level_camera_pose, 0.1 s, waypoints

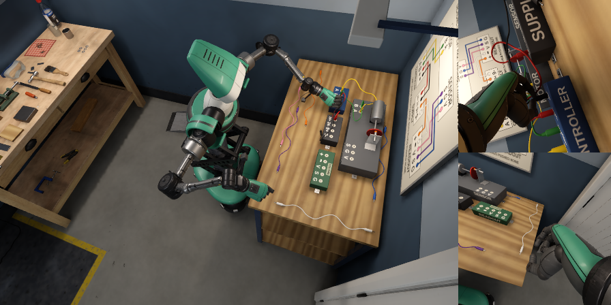R 17 1117 455, 12 94 33, 91 3 -42, 9, tips 18 30 106, 18 64 108, 7 43 74, -10 40 66, -22 39 59. L 496 1273 1022, 91 39 15, -19 6 98, 0, tips 12 -37 106, 19 -54 109, 6 -45 63, -10 -43 56, -22 -41 52. Base. Camera 1347, -10 86 50, 99 11 0
R504779364512594533591503458009t500500500i500500500m500500500r500500500l500500500 L624818505591539515481506598000t500500500i500500500m500500500r500500500l500500500 B500500500

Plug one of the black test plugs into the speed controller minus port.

R504779364512594532591503458009i500500499l501500499 L624818506591539515481506598001t508488494i503512492m500500501r500500501
